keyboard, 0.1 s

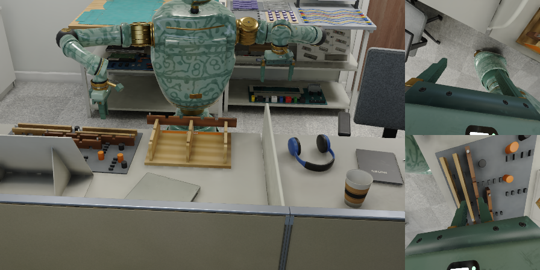R -391 864 1565, 1 100 1, -8 1 -100, 26. L 324 773 1733, 0 100 0, -99 0 -13, 110. Base. Camera 1007, 1 52 85, 100 -1 0

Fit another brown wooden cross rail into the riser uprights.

R> a15 f12 s2
